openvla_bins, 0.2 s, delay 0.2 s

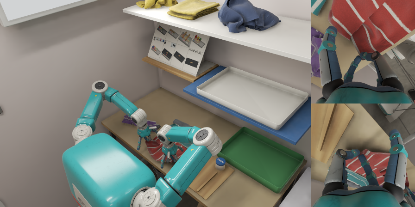R 92 305 1416, 20 72 66, -62 -43 66, 0, tips 0 -20 123, 76 0 122, 0 -6 121, -75 0 122. L -47 222 1544, 21 71 68, 68 39 -62, 0, tips 0 -1 120, 75 0 122, 0 -14 120, -80 0 120. Base. Camera 1153, -8 -80 -59

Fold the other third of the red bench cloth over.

133 120 131 126 128 131 0 128 128 128 128 128 128 128 128 128 128 128 128 133 120 131 124 126 131 0 128 128 128 128 128 128 128 128 128 128 128 128 128 128 128
